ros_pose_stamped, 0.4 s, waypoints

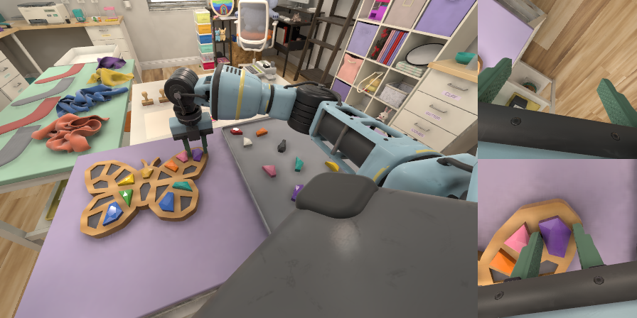R 596 -242 37, 1 0 -100, -43 -90 0, 39. L 414 335 286, 0 0 -100, 0 100 0, 110. Base. Head -43 46. Camera 198 -55 431, 51 -47 -72, -68 -73 0
right_pose: {position: {x: 0.5964, y: -0.2421, z: 0.0373}, orientation: {x: -0.976, y: 0.219, z: -0.003, w: 0.002}}
right_gripper: {position: 0.0394}
left_pose: {position: {x: 0.4136, y: 0.3355, z: 0.2862}, orientation: {x: 0.000, y: 1.000, z: 0.000, w: 0.000}}
left_gripper: {position: 0.1100}
base: {forward: 0.0000, left: 0.0000, turn_left: 0.000}
head: {pan: -0.749, tilt: 0.800}

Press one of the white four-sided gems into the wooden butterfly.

right_pose: {position: {x: 0.5958, y: -0.2427, z: 0.0436}, orientation: {x: -0.976, y: 0.219, z: 0.001, w: 0.004}}
left_pose: {position: {x: 0.4136, y: 0.3356, z: 0.2859}, orientation: {x: 0.000, y: 1.000, z: 0.000, w: 0.000}}
base: {forward: -0.0001, left: -0.0001, turn_left: 0.000}
head: {pan: -0.747, tilt: 0.800}
